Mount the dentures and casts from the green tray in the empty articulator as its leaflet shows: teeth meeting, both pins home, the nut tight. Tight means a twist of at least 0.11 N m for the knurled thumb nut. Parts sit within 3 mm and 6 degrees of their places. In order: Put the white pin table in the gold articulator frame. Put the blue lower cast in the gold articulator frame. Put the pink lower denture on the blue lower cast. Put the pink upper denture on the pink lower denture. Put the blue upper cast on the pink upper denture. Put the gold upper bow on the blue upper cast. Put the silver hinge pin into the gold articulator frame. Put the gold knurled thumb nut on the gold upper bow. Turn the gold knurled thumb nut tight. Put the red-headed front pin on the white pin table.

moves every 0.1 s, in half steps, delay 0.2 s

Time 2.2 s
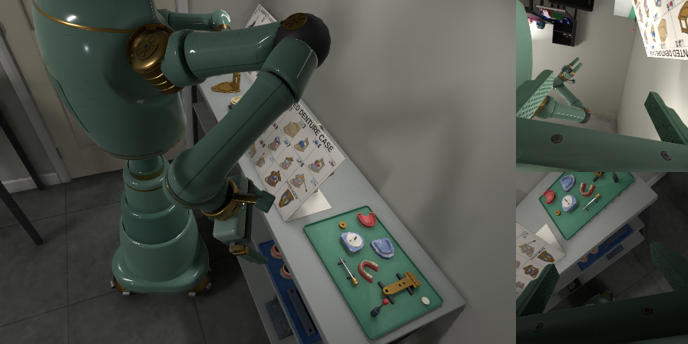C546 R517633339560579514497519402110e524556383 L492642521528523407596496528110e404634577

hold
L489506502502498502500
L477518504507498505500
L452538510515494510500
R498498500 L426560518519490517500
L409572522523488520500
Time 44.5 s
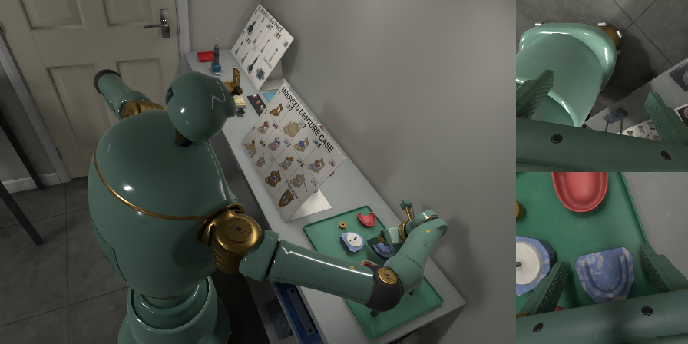C546 R628715390491592538597500523087e579653323 L422775462508596474564515576110e386662502

R500498500
R500498500500500500460
R500498500500500500460
R500498500500500500460
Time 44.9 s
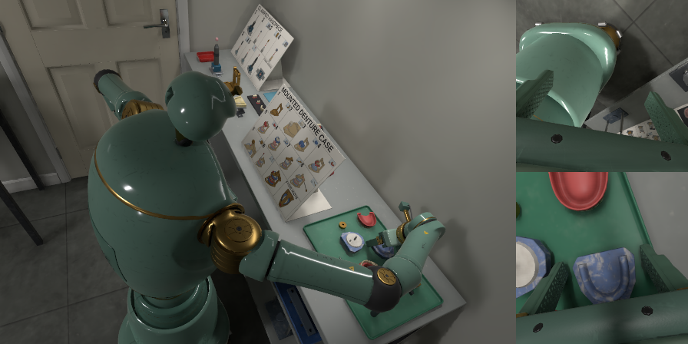C546 R628715390491592538597500523085e579654323 L422775462508596474564515576110e386662502

R500498500500500500490
R500498500500500500490
R498498500500500500490
hold
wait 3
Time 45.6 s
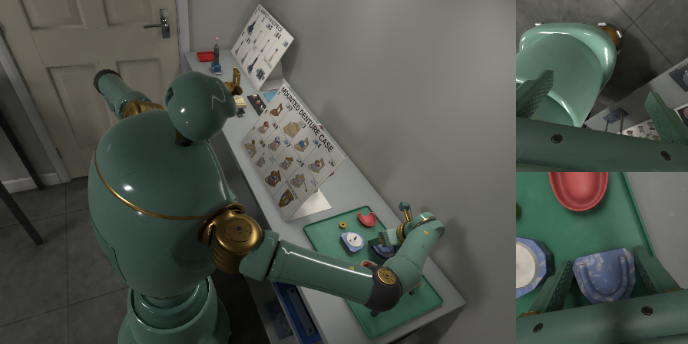C546 R628715390491592538597500523073e579654323 L422775462508596474564515576110e386662502

hold
R500486498
R500468498
R500444500496504499500
R500424500492510497500
R498404500488518488500
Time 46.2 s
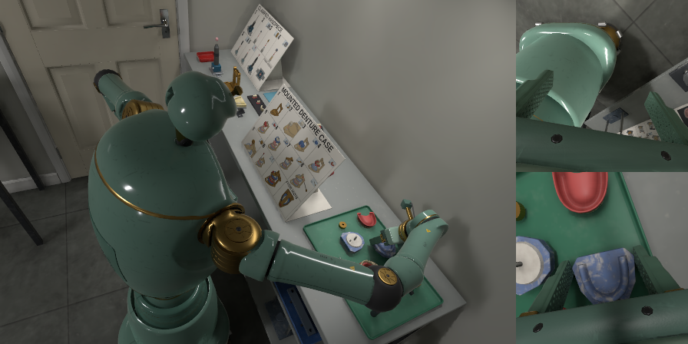C546 R628709390491592537598500522073e579651322 L422775462508596474564515576110e386662502

R492390499483526479500e491438480
R486384502480532474500e488430486
R479382505480536472500e489436494
R468386509486538473500e489442502
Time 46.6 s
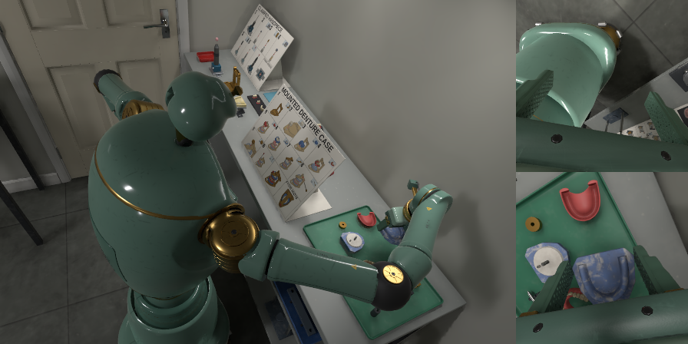C546 R626687390509596527599489504073e577639319 L422775462508596474564515576110e386662502

R457392513491538478500
R444398519498538488500
R433406524506538499500
R428412535511538506500
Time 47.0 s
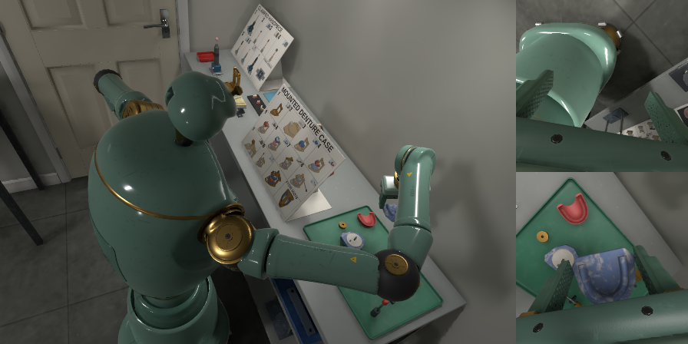C546 R617664393529595515594475478073e575627320 L422775462508596474564515576110e386662502

R427420549515538508500
R430430568516538511500
R436442583518538513500
R449458593518538513500
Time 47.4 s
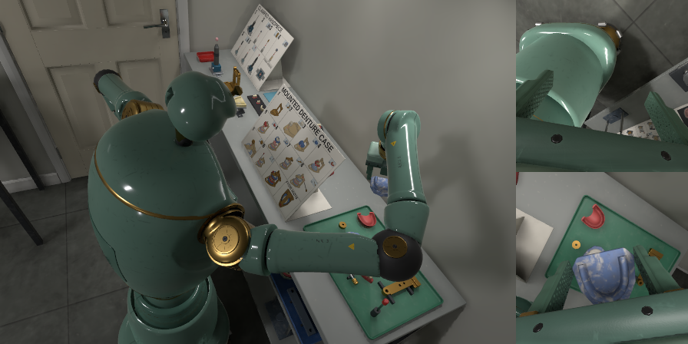C546 R602647403528595517585484450073e574618327 L422775462508596474564515576110e386662502

R460474595516534511500
R476488575513524506500
R488496549510516504500
R495498521
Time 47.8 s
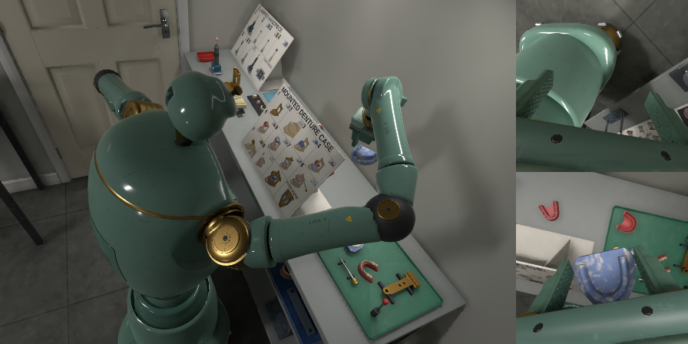C546 R594641421525595521571497430073e574614343 L422775462508596474564515576110e386662502

hold
hold
hold
hold
hold
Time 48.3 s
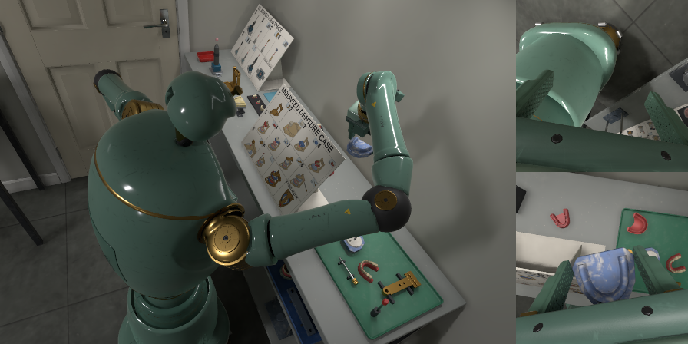C546 R593641424525594522569499428073e574615346 L422775462508596474564515576110e386662502

R500500498
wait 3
B501501501
B503506505
B507512510
R497498504 B510519515
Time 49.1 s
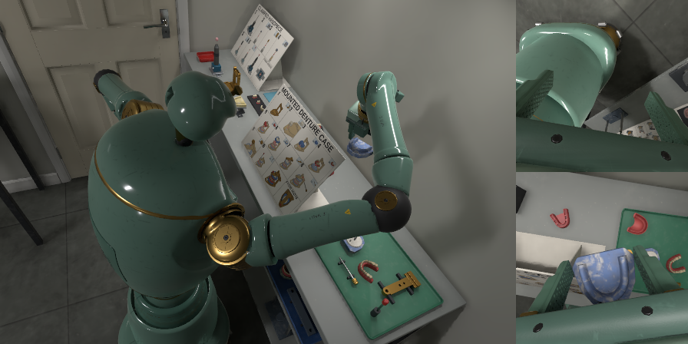C546 R593641426525594523569499428073e574615347 L422775463508596474563515576110e385662502

B514526520
B517532525
B519537529
B522542533
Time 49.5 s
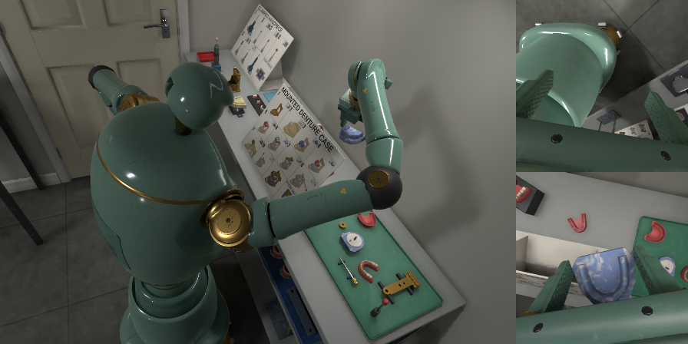C546 R588641445523594524573499432073e574615366 L415775473509596475559515579110e376662510

B524547537
B526550539
B527552541
B527553542
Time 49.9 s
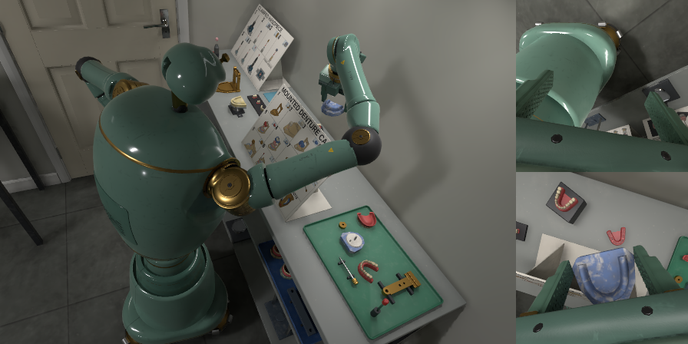C546 R577641482521594526580499440073e570615401 L402775490512596476550515585110e359662523

B527554542
B528555542
B527553542
B526551540
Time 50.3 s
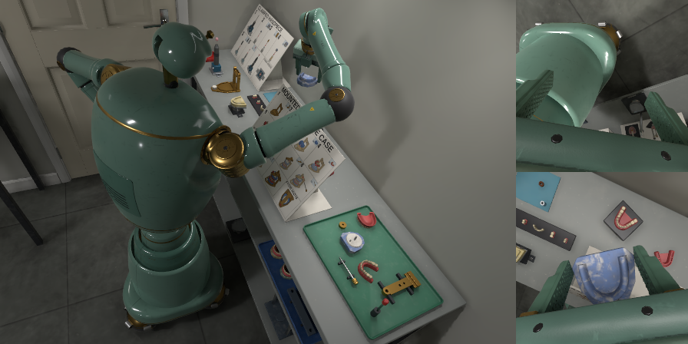C546 R558641522517594528587499451073e562615441 L383775509515596477539515591110e337662536

B525548537
B523544535
B521540532
B518535528
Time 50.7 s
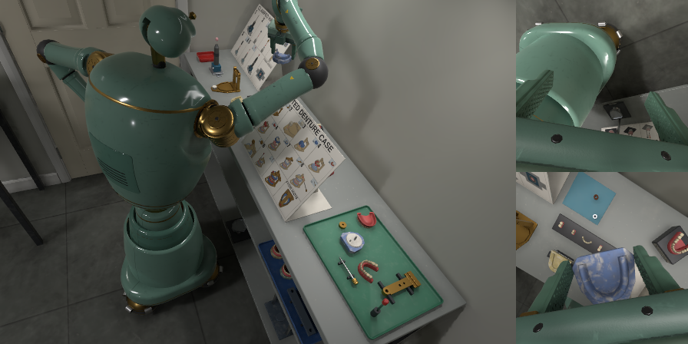C546 R537641556514594530592499461073e550615476 L365775523518596479528515595110e316662545

B515529523
B512522518
B509516512
B505510507
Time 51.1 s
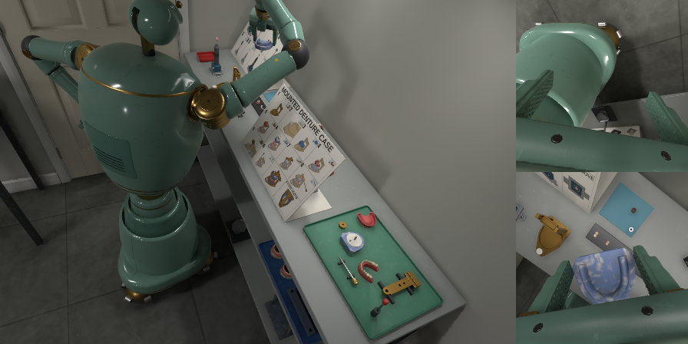C546 R521641576512594531595499468073e541615497 L352775531519596480522515596110e302662549

hold
hold
hold
hold
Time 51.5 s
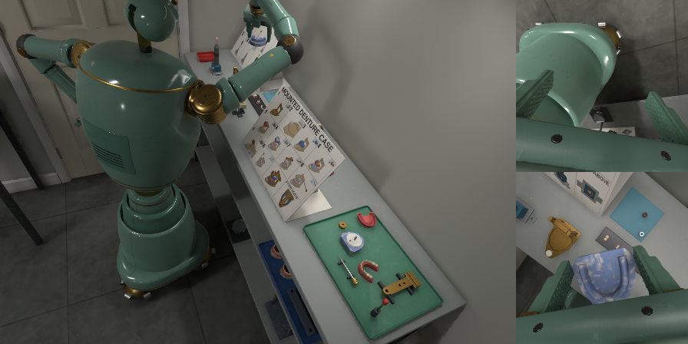C546 R519641580511594531595499469073e539615501 L350775532519596481520515597110e299662550

hold
hold
hold
hold
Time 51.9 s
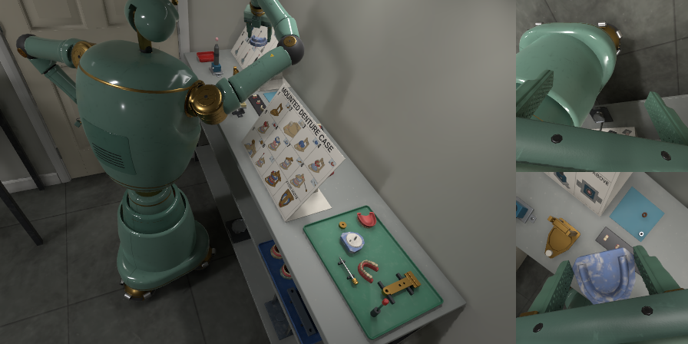C546 R519641580511594531595499469073e539615501 L350775533519596481520515597110e299662550

hold
R493512505500504500500
R484528512500508500500
R472554526502518502500
R460574536503526507500
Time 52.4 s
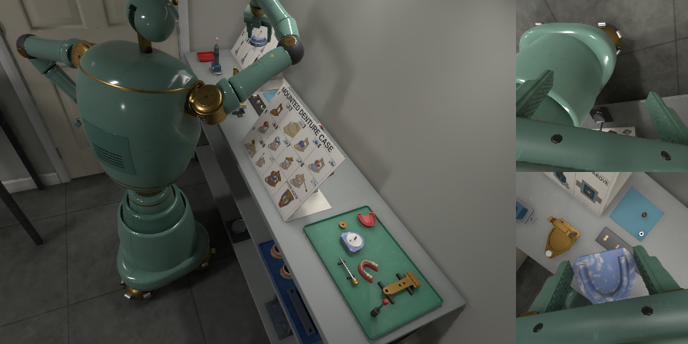C546 R518643580512594531594499467073e538616503 L350775532519596481520515597110e299662550

R450588545506534515500
R446592546511538522500
R446594548512542524500
R446594546510544524500
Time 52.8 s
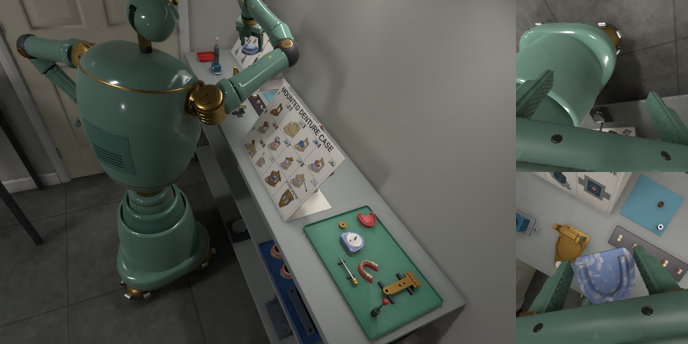C546 R509659589511595530585507448073e536627513 L350775533519596481520515597110e299662550

R448596546504548513500
R455598543496548497500
R459598538489548482500
R464598535486546471500
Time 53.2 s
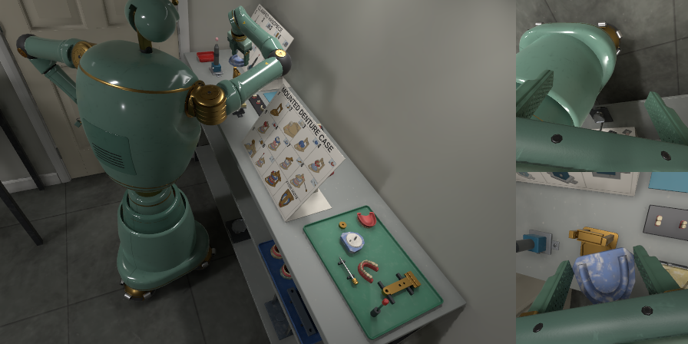C546 R499680599511595531561518423073e528639524 L350775532519596481520515597110e299662550

R471592528490538474500
R478582523495528481500
R488562512498514489500
R493540503
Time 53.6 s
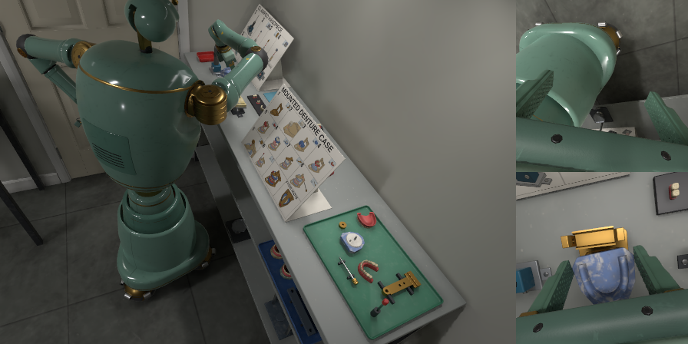C546 R492701607533593515536502407073e508646538 L350775533519596481520515597110e299662550

R498518500
hold
hold
hold
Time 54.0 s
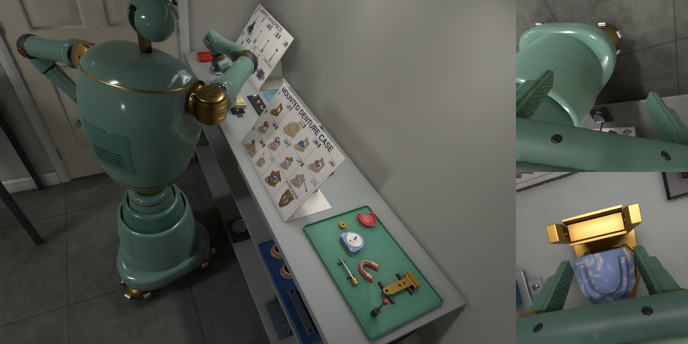C546 R491709608537592513533500406073e505650539 L350775533519596481520515597110e299662550

hold
R502484498
R500470498
R491474491
R486492486
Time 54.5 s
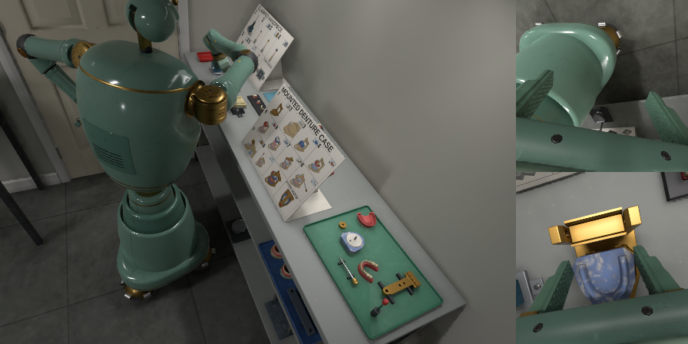C546 R491706608537592513533500406073e506648539 L350775533519596481520515597110e299662550

R490516488
R495530495
R498522498
R500506500502500502500
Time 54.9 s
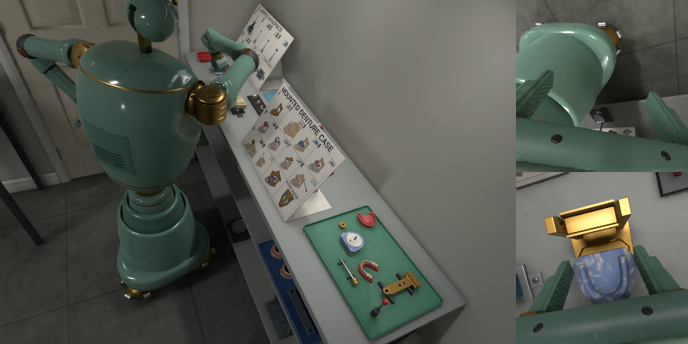C546 R489709606537592513533500406073e506649538 L350775532519596481520515597110e299662550

hold
hold
hold
hold
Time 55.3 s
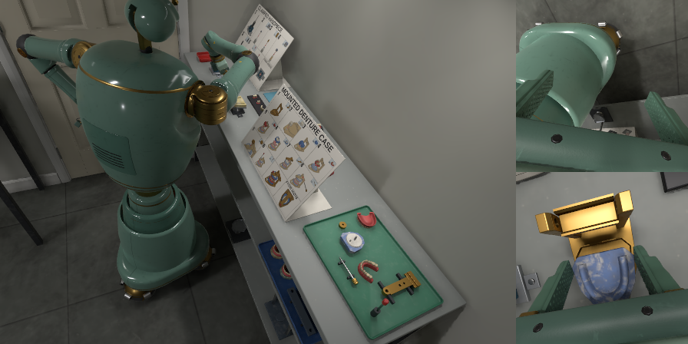C546 R489710606536592513533501406073e506650538 L350775533519596481520515597110e299662550

R498498498
hold
hold
R500498500
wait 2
R500500500
R504502501
R508504501500500498500
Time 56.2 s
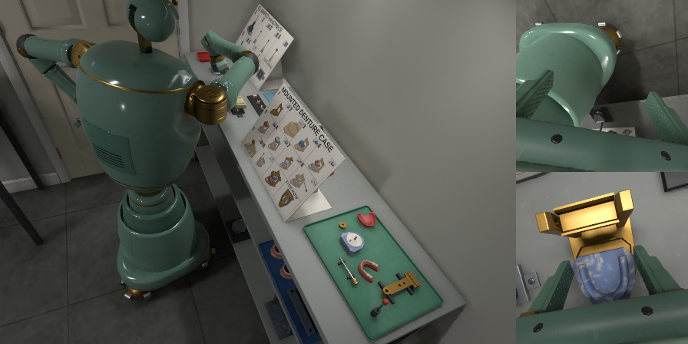C546 R489710606536592513533501406073e506650538 L350775532519596481520515597110e299662550

R510504502
R506504501
R506506501
R504508501
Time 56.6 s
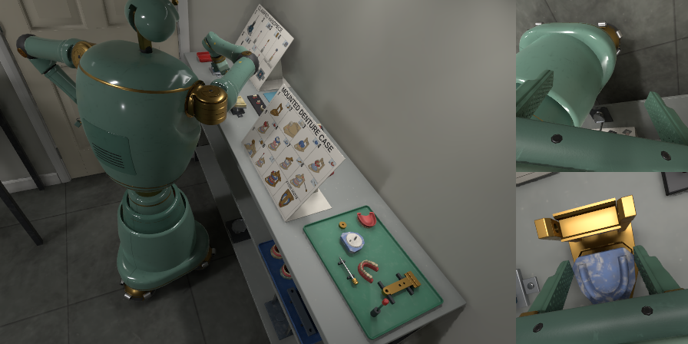C546 R490711606537592513533501405073e506651538 L350775533519596481520515597110e299662550

R502508500
R500508500
R500508500
R500508498
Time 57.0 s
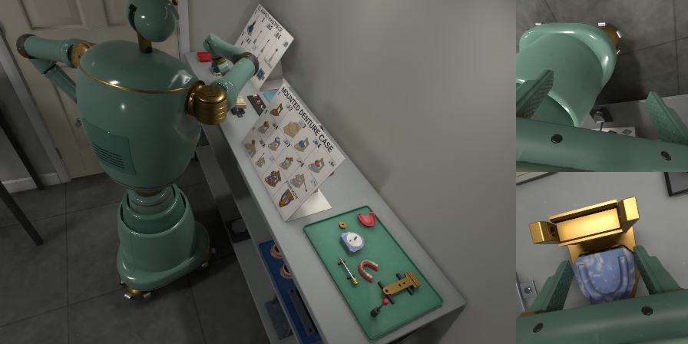C546 R491713607537592513533501405073e506652538 L350775533519596481520515597110e299662550

R498508498
R498508498
R500508500
R500508500
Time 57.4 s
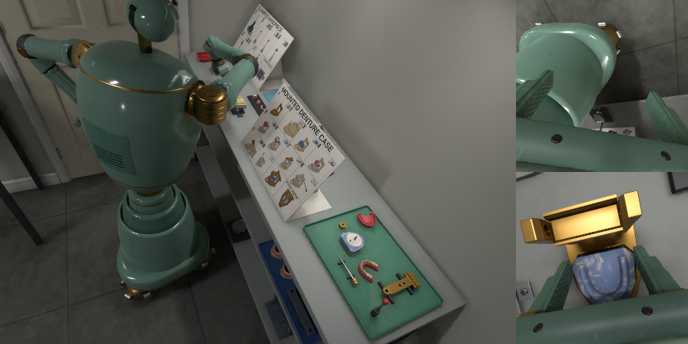C546 R491715607537592513533501405073e506653538 L350775532519596481520515597110e299662550

hold
R500498500500500500500
hold
hold
